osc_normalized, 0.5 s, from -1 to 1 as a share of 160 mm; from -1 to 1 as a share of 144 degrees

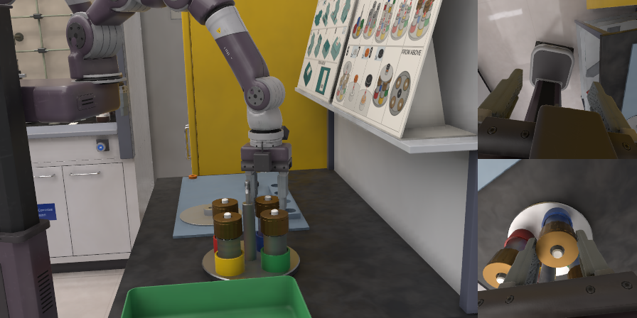R -71 -636 114, 0 0 -100, 2 -100 0, 51. L 413 4 231, 0 0 -100, 0 -100 0, 94. Base. Camera -1024 -873 442, 93 29 -23, 29 -96 -4

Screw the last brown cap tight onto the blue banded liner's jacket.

[0.054, 0.046, 0.002, -0.021, 0.015, -0.247, 0.13, -0.002, 0.000, 0.001, 0.000, 0.000, 0.000, -1.00, 0.000, 0.000, 0.000]
